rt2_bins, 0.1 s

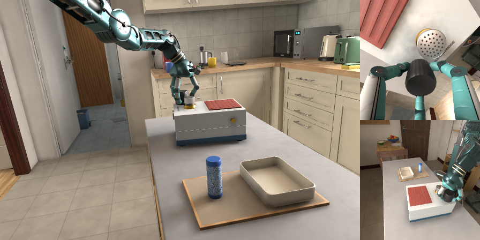R 646 121 950, -7 4 -100, -84 54 8, 48, tips 0 -33 151, 28 16 152, -28 16 152. Base. Camera -52 -644 1178, 63 72 -29, 73 -68 -8

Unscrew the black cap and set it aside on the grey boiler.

0 128 128 127 128 128 128 197 128 128 128 128 128 128 128 128 128 128 128 128
